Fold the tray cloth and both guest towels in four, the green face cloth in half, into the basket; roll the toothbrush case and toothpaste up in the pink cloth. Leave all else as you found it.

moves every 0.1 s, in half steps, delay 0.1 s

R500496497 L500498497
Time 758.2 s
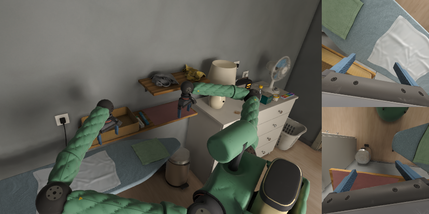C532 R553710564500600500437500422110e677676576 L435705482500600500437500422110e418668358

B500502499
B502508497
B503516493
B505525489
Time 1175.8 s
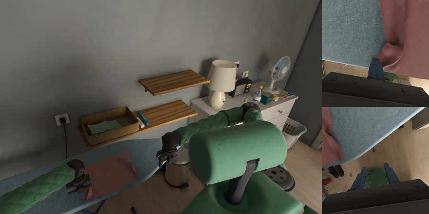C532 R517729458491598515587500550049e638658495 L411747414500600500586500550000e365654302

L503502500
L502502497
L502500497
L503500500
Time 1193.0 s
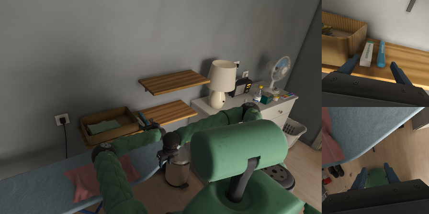C532 R518729458491598515587500550049e638658495 L483738568451526584586500550090e444679422

L495500506
L495500506
L492500507
L492498507
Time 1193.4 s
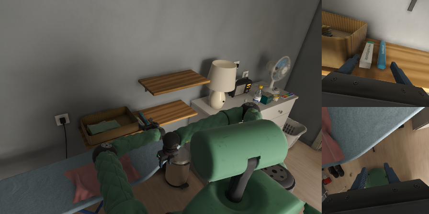C532 R518729458491598515587500550049e638658495 L482739570451526584586500550090e445680423

L495498506
L495498506
L495500506
L493500505
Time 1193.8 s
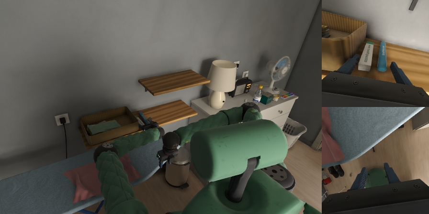C532 R518729458491598515587500550049e638658495 L481740572451526584586500550090e446681423

L495498506
L492498507
L493500505
L495500503
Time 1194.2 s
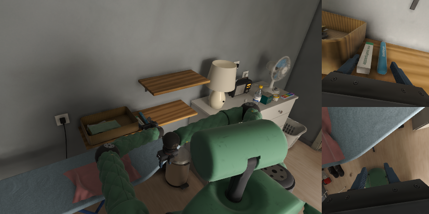C532 R518729458491598515587500550049e638658495 L479740574451526584586500550090e448681424

hold
L498496499
hold
hold
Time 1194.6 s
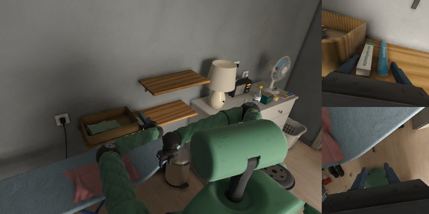C532 R518729458491598515587500550049e638658495 L479741575451526584586500550090e448681424

L500496497500500500497
hold
hold
L498496496501500498497
hold
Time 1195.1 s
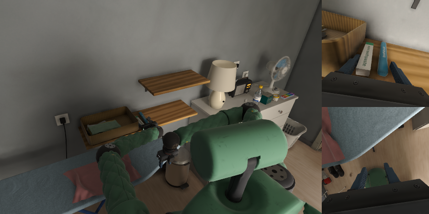C532 R518729458491598515587500550049e638658495 L479741575451526584586500550087e448681424

hold
L501496496500500500497
hold
L500496497500500500497
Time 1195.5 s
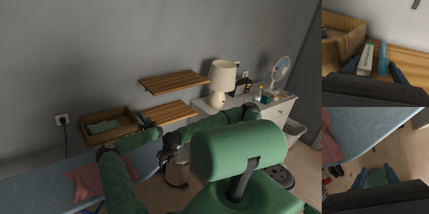C532 R518729458491598515587500550049e638658495 L479741575452526584586500550081e448681424

hold
L500496497500500500497
hold
L500496497502500501497
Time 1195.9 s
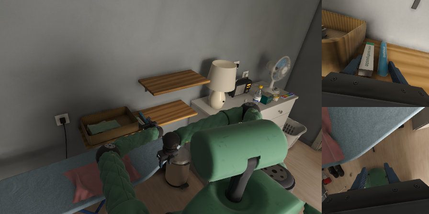C532 R518729458491598515587500550049e638658495 L479741575451526584586500550075e448681424

hold
L498496496500500500497
hold
L500496497500500500497
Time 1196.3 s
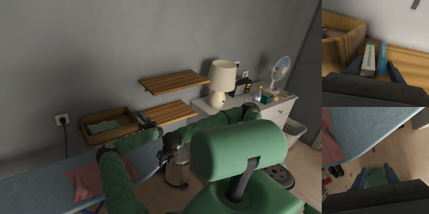C532 R518729458491598515587500550049e638658495 L479741575451525584586500550069e448682424

hold
L500496497500500500497
hold
L500496497500500500497
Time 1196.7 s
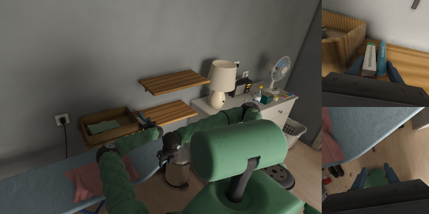C532 R518729458491598515587500550049e638658495 L479741575451525584586500550063e448682424

hold
L501496496500500500497
hold
L498496496500500500497
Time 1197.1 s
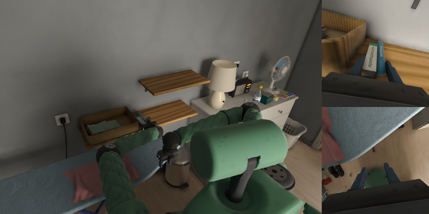C532 R518729458491598515587500550049e638658495 L479741575451526584586500550057e448682424

hold
hold
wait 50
L500494497
L501492496
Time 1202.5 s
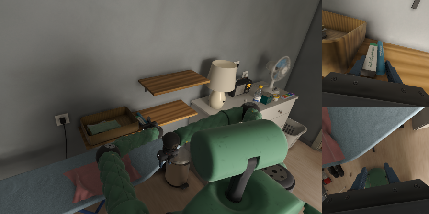C532 R518729458491598515587500550049e638658495 L479741575451526583586500550056e448681424

L501488496
L501484493
L501482493
L502482491
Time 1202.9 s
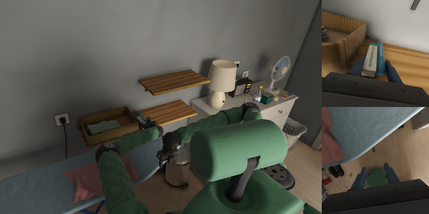C532 R518729458491598515587500550049e638658495 L479739575451526583586500550056e448681424

L506484489501498498500
L507486488
L508488486e513500506
L508488483
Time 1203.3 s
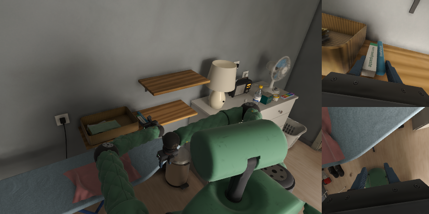C532 R518729458491598515587500550049e638658495 L480737573451526583586500551056e446680423

L510488485
L510490485
L508490486
L506490489
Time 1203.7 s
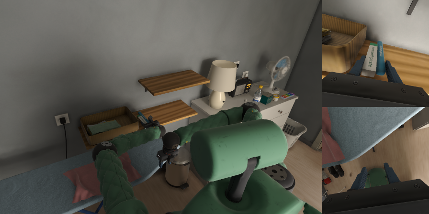C532 R518729458491598515587500550049e638658495 L482735570451526583586499551056e445678423

L505492491
hold
L499496494
hold
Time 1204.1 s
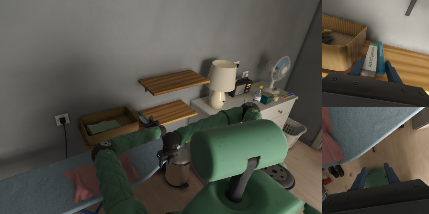C532 R518729458491598515587500550049e638658495 L483734569451526583586499551056e444677423

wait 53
R502498497 L501494496
L503490492
R507500495498500499500 L507484485
R512502494 L510480477
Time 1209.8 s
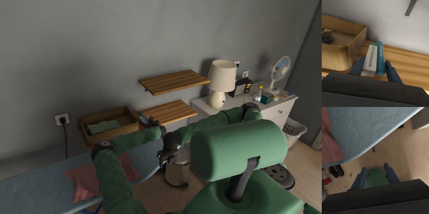C532 R518730458491598515587500550049e638658495 L484734568451526583586500551056e443677423

R515502494498500499500 L513476474
R516502492498500499500 L513474474
R516504492497500498500 L516474474
R518504494 L517474472
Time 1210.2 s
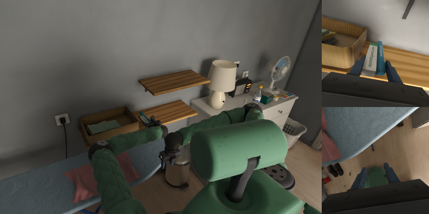C532 R521731458492599514587500550049e641658494 L486730564451526583586500551056e440675422

R518504494497500498500 L514474473502502501500
R518504494 L511474473
R518504494497498498500 L511474470500500500500
R521502493 L512472469e499488502
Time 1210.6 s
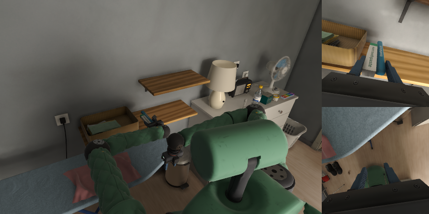C532 R525732457493599511587500550049e645659493 L490725558452525584587500550056e437672420

R525502494497500498500 L509472466
R527504496497500498500 L503470464
R528504497495500496500 L500472462
R529504495495500496500 L498470460
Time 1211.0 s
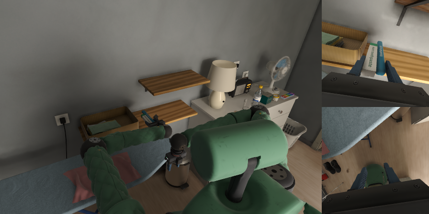C532 R531733456495599509586500551049e650660492 L492720552451526584586500550056e433668419

R529504495495500496500 L498470458
R528504497497500498500e532498489 L495472458
R521502496497500498500e523496493 L486480456
R515498497 L472486452
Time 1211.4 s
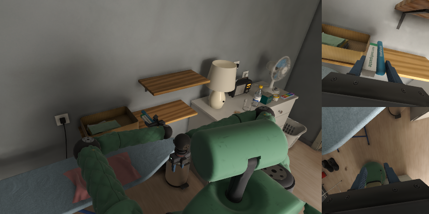C532 R537735456497600506586500551049e657660489 L491714543452526584586500550056e427665416

R508498496 L461492446
R504498498 L454496443
R502498497498500499500 L451498443e456496465
R504498498 L450498445
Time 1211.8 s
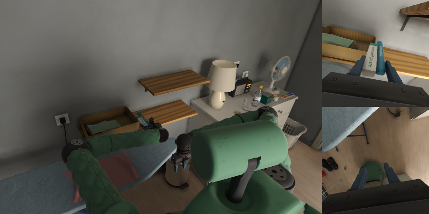C532 R539735456498600505586500551049e659659488 L484713532451526584586500550056e417664408

L451496446
R502498497 L452500444
R502496497 L451498443
R504496498 L451498443
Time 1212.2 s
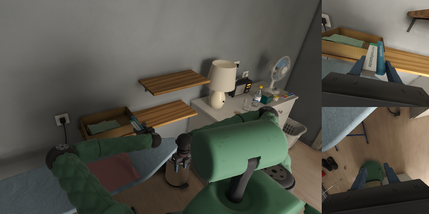C532 R540735456498600504586500551049e660659488 L473713521452526584586500550056e406662399

R504498498 L450498445e458496454
R502498497 L450498445e461490456
R502498497498500499500 L451498443e460498450
R504498498 L452500441e461502449
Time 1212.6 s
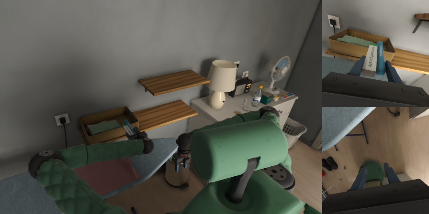C532 R541735456498600504586500551049e661659487 L462714509452526584586500550056e395660387

L455504441
R502498497 L462510439
L467512438
L471516436
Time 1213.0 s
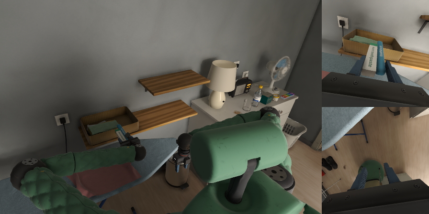C532 R542735456498600503586500551049e662659487 L453715496451526584586500550056e386660375

L471520434
L473520435e475510452
L474522433e479508455
L475520434
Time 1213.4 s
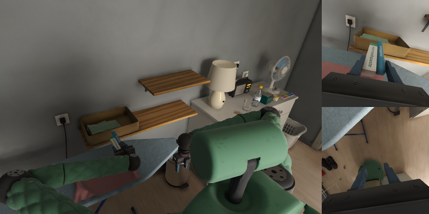C532 R542735456498600503586500551049e662659487 L446720481452526584586500550056e379662361

L472522432
L473520435
L475520434
L479522437
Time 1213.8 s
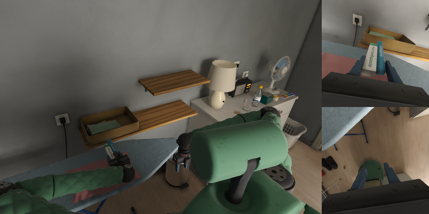C532 R542735456498600503586500551049e662659487 L441725469451526584586500550056e375664351

L482522442e487508459
L487522446
L495522452
L499524456
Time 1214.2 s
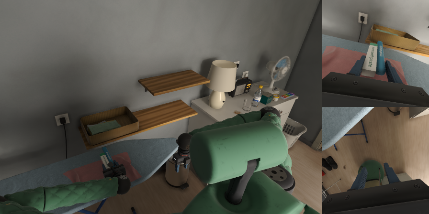C532 R542735456499600503586500551049e662659487 L437730456452526584586500550056e372666341

L504524460
L503522461
L503520464
L502518468e501508493
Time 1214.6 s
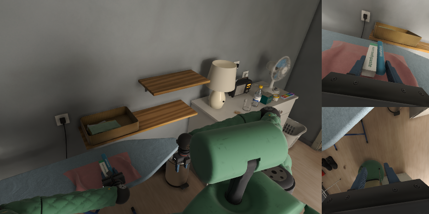C532 R542735456499600503586500551049e662659487 L437736447451526583586500550056e370671334

L502510478
L503506487
hold
L500498497
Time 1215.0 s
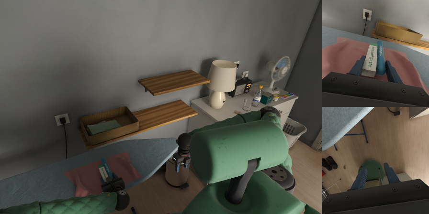C532 R542735456499600503586500551049e662659487 L438739443451526584586500550056e370671333

hold
hold
hold
hold
hold
R500498497
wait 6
L502500497
L502506497
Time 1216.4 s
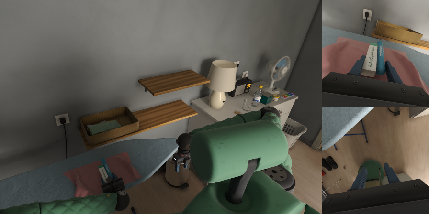C532 R542735456499600503586500551049e662659487 L438739443451526583586500550056e370672333

L504510495
L504514495
L504514495
L502512497
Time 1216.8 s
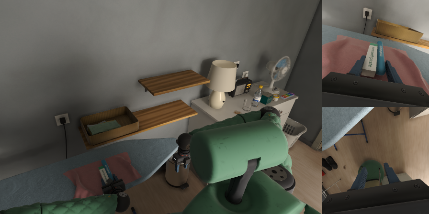C532 R542735456499600503586500551049e662659487 L438742442451526583586500550056e371673333

L502510497
L500508497
L500506497499500502500
hold
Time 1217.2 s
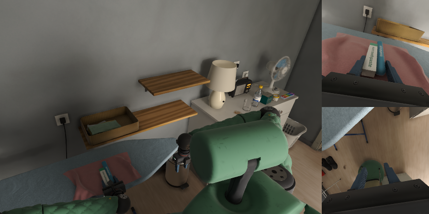C532 R542735456499600503586500551049e662659487 L438745442451526583586500550056e371675334

hold
L501498498
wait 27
L501498498503500500500
L501500498503500500507
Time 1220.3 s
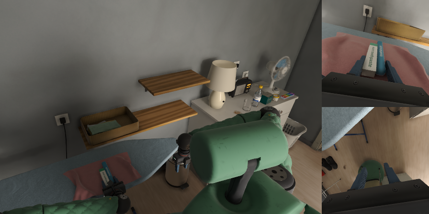C532 R542735456499600503586500551049e662659487 L439745442451526583586501550056e371675334

hold
hold
hold
L500498497500500500511
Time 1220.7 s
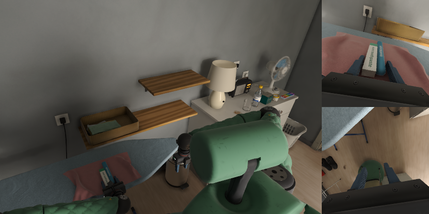C532 R542735456499600503586500551049e662659487 L439746442451525584586500550063e371676334

hold
hold
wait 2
L500494497
L501490496498500499500
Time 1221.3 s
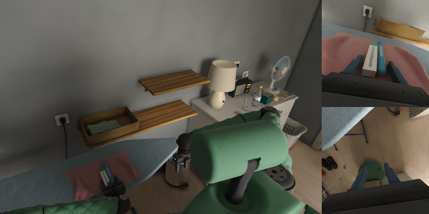C532 R542735456499600503586500551049e662659487 L439746442451525584586500550074e371676334

L504482495495500496500
L505474494494500495500
L503468492492500497500e494474498
L503466492492500497500e493468499
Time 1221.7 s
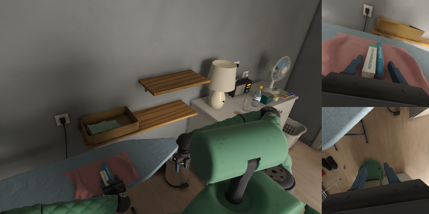C532 R541735456499600503586500551049e662659487 L439742441452529583586499550074e371674333

R500496497 L502466494491500495500
R498496499 L502466497489500494500
R494494498 L500470510485500490500
R490492497 L498474524482500488497
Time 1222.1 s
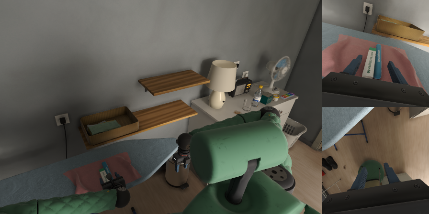C532 R541735456499600503586500551049e661659487 L440735441453538580586500550074e369665331

R484492498 L497478536477500487500
R484490498 L496480543474500484500
R483488496 L496480543474500484497
R483488496499502502497 L498480542474500484500
